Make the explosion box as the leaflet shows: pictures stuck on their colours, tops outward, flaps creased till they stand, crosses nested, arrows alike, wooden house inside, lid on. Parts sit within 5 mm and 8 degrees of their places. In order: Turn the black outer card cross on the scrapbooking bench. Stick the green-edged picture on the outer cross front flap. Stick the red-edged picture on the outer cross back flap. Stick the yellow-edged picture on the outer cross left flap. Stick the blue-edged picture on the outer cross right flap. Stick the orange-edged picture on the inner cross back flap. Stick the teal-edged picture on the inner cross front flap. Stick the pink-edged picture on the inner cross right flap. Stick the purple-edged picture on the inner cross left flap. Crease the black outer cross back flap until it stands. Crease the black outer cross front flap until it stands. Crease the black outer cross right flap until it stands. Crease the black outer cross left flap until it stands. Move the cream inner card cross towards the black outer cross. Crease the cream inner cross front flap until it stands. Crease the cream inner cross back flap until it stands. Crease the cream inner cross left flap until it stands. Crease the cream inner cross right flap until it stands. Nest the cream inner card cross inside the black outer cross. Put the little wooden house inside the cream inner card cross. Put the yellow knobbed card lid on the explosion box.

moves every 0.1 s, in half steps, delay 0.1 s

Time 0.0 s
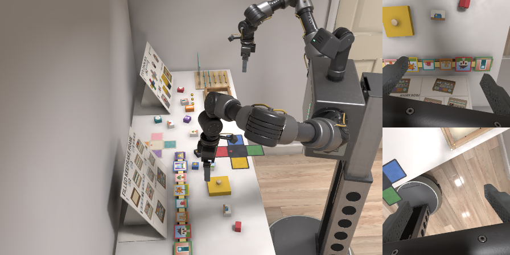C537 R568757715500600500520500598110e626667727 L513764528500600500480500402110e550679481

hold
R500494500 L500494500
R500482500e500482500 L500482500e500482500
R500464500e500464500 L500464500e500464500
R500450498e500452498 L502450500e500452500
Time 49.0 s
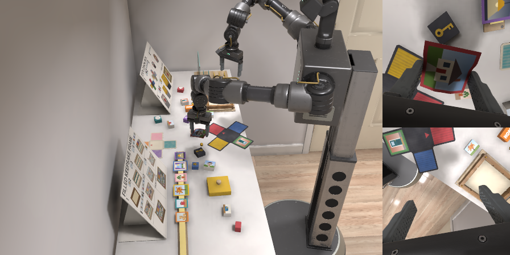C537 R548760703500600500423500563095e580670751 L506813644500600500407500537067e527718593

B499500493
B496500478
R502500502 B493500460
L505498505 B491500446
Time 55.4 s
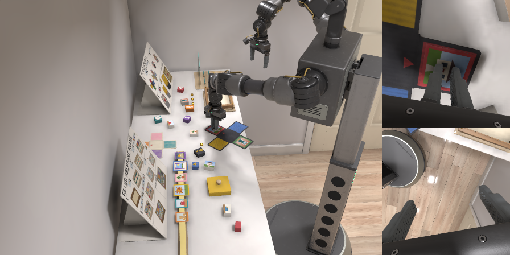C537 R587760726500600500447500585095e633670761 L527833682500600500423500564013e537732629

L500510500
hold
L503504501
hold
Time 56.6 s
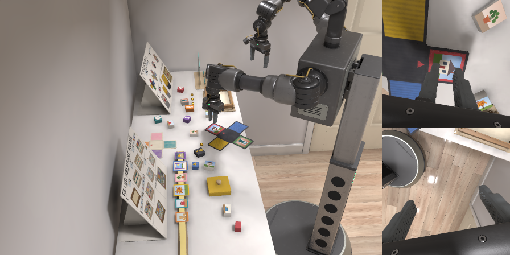C537 R587760726500600500447500585095e633670761 L523816674499600500433499574028e525718619

L448494364499582498534e444458389
L449500361499582498500e455460385
L451500365499580498500e464464389
L452500366500580500500e470474383
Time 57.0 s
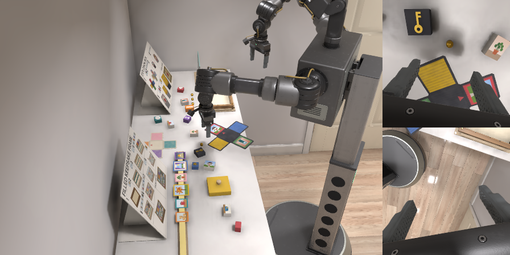C537 R587760726500600500447500585095e633670761 L512813646500600500484500599077e513709596

L452500366500580500500e480492376
Re499498498 L449500366499580498500e487510365
Re499500498 L448500364499580498500e497516366
Re499500498 L449500366500582500500e507512372
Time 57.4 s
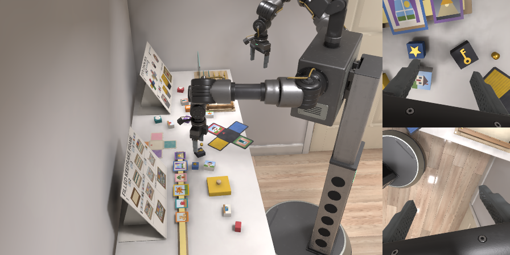C537 R587760726500600500447500585095e633670761 L502813618500600500540500591077e509707570

L450500367500582500500e514506384
L451500369500580500500e520504394
L450500367500580500500e523498404
L454500379500574500500e525500419
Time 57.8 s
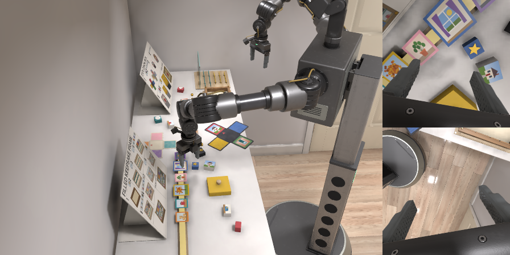C537 R587760726500600500447500585095e633669761 L492813590500600500584500554077e511708545

L460500394501566502500e522506430
L470500418498550501500
L480498445498534501500
L490498474498518501500
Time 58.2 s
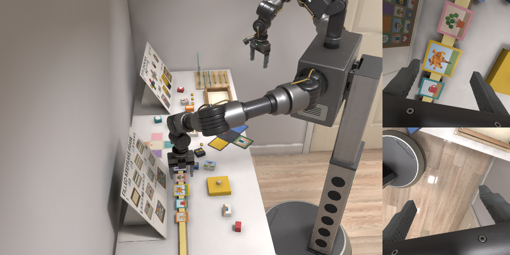C537 R587760726500600500447500585095e633670761 L483814568500600500599500511077e516708530

L496500493500506500500
L498500501
hold
hold
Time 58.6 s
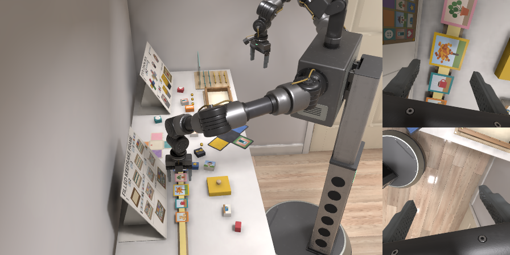C537 R587760726500600500447500585095e633670761 L482813564500600500600500503077e517708529

L503522501
L504546500
L506566499500498500500
L503568501
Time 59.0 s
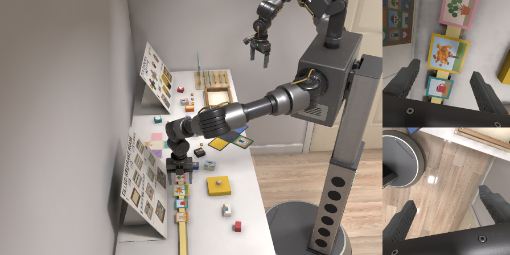C537 R587760726500600500447500585095e633670761 L482820564500600500600500503077e516711530

L503560501
L500546500
L500526500
hold
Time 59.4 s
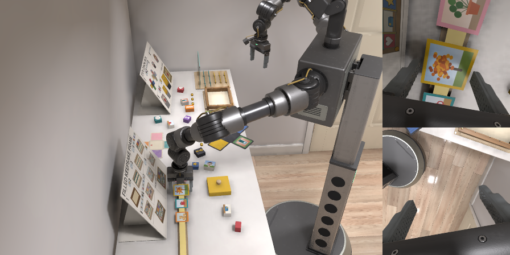C537 R587760726500600500447500585095e633670761 L483831564500600500600500504077e516718534

hold
L500498500500500500491
hold
hold
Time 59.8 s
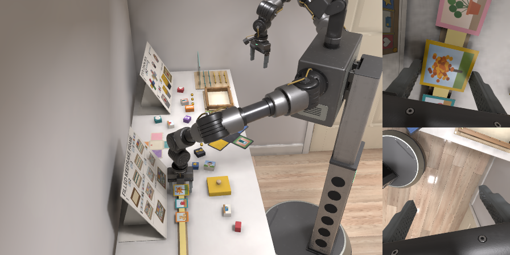C537 R587760726500600500447500585095e633670761 L483832564500600500600500504070e516719534

L500500500500500500497
hold
hold
L500502500
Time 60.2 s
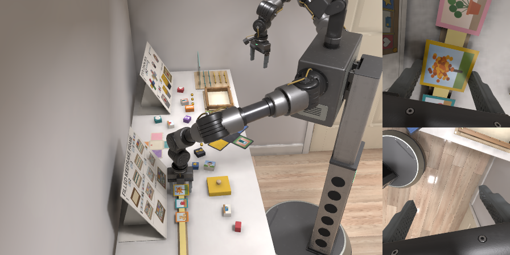C537 R587760726500600500447500585095e633670761 L483832564500600500600500504070e516719534

L500504500
L500506500
L500506500
hold
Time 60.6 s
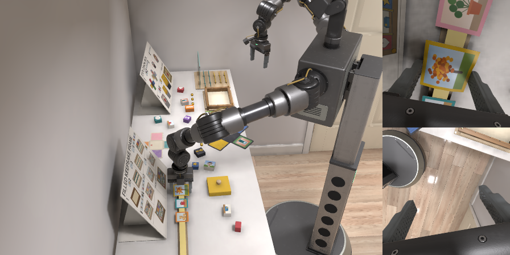C537 R587760726500600500447500585095e633670761 L483833564500600500600500504069e515720534

hold
L500502500500500500492
hold
hold
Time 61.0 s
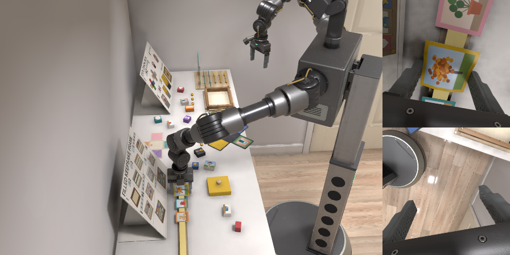C537 R587760726500600500447500585095e633670761 L483833564500600500600500504068e515720535

hold
hold
hold
hold
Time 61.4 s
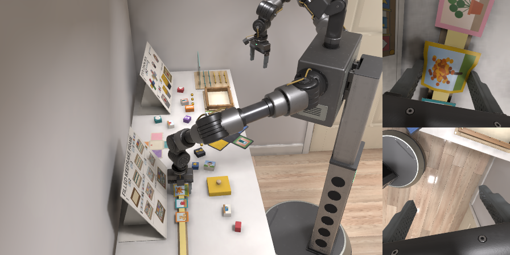C537 R587760726500600500447500585095e633670761 L483834564501600500600499504066e515721535

hold
L502496499
hold
hold
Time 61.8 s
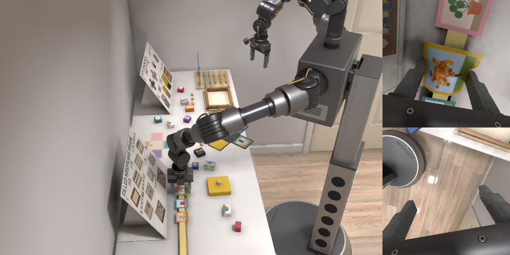C537 R587760726500600500447500585095e633670761 L483833564500600500600500504061e515720535

hold
L500478500500500500507
L501452502
L505424509500498500500
L515412522500494500500
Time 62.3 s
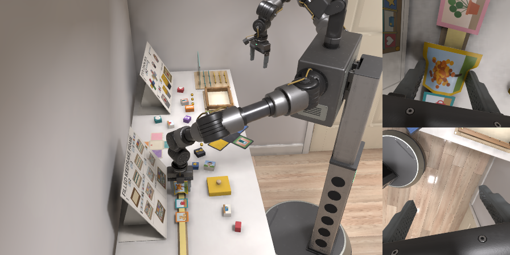C537 R587760726500600500447500585095e633670761 L483828564500600500600500504061e516717533

L532428556500484500500
L550456589499476498500
L561480608499470498500
L564494616500468500500e477500568
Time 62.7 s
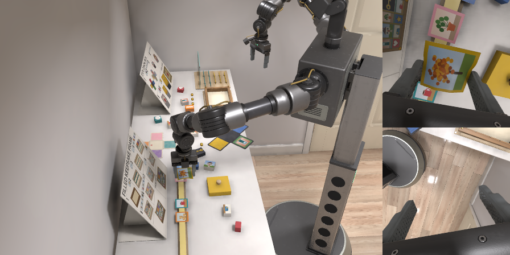C537 R587760726500600500447500585095e633670761 L489814575500600500599500514068e515710532

L566500616500468500500
L567500614500468500500
L567500614500468500500
L567500614500468500500
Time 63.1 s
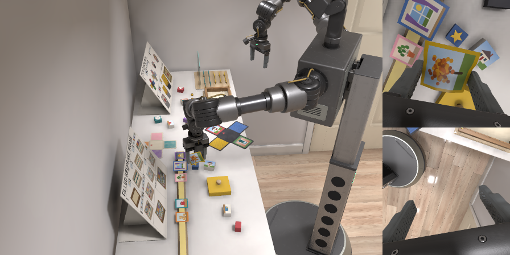C537 R587760726500600500447500585095e633670761 L502813599500600500593500536068e511712548

L564500613501468497500
L565500615501468497500
L567500614500468500500e506514616
L565498610500468500500e512508615
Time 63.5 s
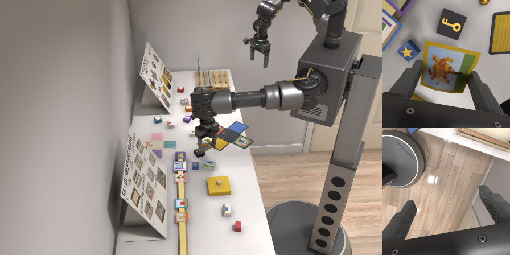C537 R587760726500600500447500585095e633670761 L516813623501600500582499557068e509716569

L557498601500472500500
L549500587500476500500
L538500566500482500500
L525500543501486502500
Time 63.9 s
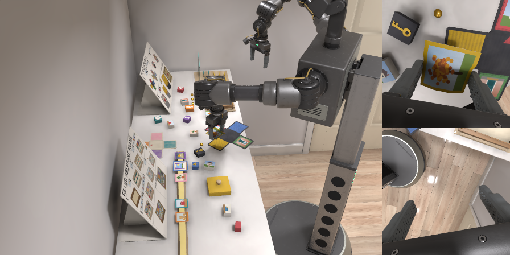C537 R587760726500600500447500585095e633670761 L528813644500600500569500572068e512718591

L512500521
L506500506
hold
hold
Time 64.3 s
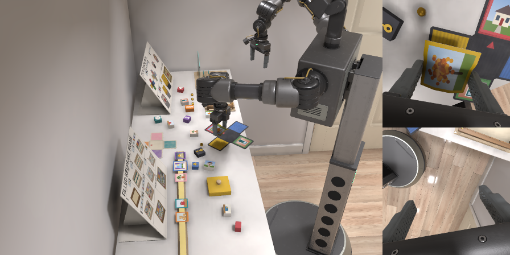C537 R587760726500600500447500585095e633670761 L531813650500600500564500577068e514719598

hold
L500518500
L500538500
L500554500499500498500
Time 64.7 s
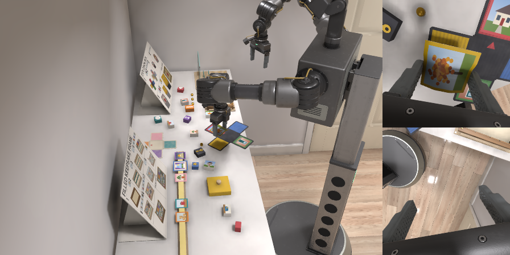C537 R587760726500600500447500585095e633670761 L531816650500600500564500577068e515720598

L500560500
L500560500
L500556500
L500544500
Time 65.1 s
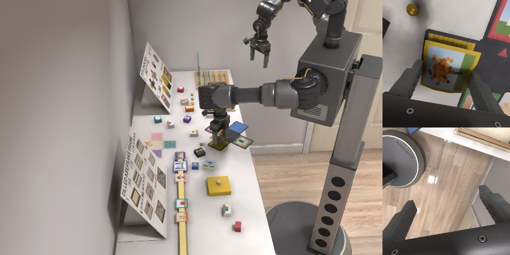C537 R587760726500600500447500585095e633670761 L531828650500600499564500576068e517728599

L502534499502500499509
L500518500
hold
L500500500
